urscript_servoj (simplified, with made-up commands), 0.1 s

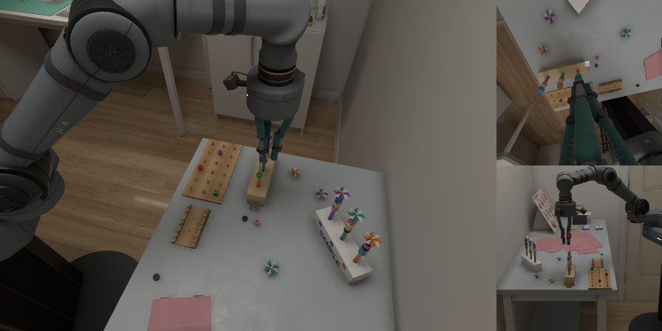R joints 15 -25 42 58 -29 97 -26, 657 32 177, -1 0 -100, 10 -99 0, 16. Torso joints 691. Base. Camera 536 -385 647, 12 63 -77, 99 -17 1
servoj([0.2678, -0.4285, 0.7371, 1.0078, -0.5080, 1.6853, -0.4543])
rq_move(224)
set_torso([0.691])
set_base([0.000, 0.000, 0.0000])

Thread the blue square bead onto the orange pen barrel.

servoj([0.2757, -0.4402, 0.7311, 1.0278, -0.4992, 1.6669, -0.4427])
rq_move(237)
